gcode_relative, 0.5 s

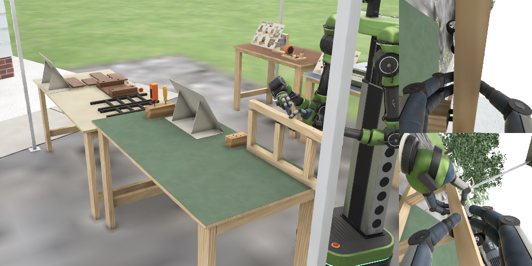R 473 33 1093, 29 96 5, 30 -14 94, 12, tips 0 -15 146, 12 14 147, -12 14 146. L 514 143 1061, 97 25 -2, 2 1 100, 29, tips 0 25 145, 12 -22 146, -12 -21 146. Base. Camera 1517 1904 1815, -27 -88 -38, -96 29 0

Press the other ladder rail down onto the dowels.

T1 G91 G1 X53.9 Y13.2 Z35.6 A1.4 B32.2 C-22.1 S13.0
T2 G91 G1 X0.4 Y0.0 Z-0.2 A0.0 B0.0 C0.0 S13.8
